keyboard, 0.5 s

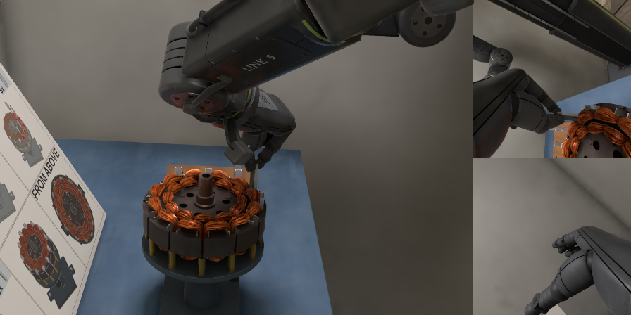R -156 183 995, -63 -12 -77, -77 -5 64, 81, tips 13 -10 103, 18 89 104, 3 90 105, -11 90 102, -24 88 86. L 47 376 718, -10 92 39, -84 13 -52, 0, tips 13 -31 104, 14 -42 105, 5 -37 56, -9 -35 50, -18 -35 45. Base. Camera 572, 3 46 89, 100 -6 0

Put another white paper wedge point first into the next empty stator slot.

L> f12 s1 l1
